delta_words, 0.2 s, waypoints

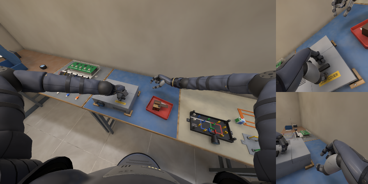R 112 496 484, -71 70 -1, -37 -36 86, 16, tips 15 25 125, 15 69 126, 7 43 74, -10 40 66, -21 39 60. L -113 528 390, 2 100 -2, -31 -2 -95, 32, tips 15 -24 124, 24 -70 126, 6 -71 125, -10 -40 65, -21 -39 58. Base. Head 4 50. Camera 631, 0 77 64, 100 0 0

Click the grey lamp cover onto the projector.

R open 1t500500500i500500500m500500500r500500500l500500500 L up 16 tipaway 0 open 1t500500500i500500500m500500500r500500501l500500500 B500500500
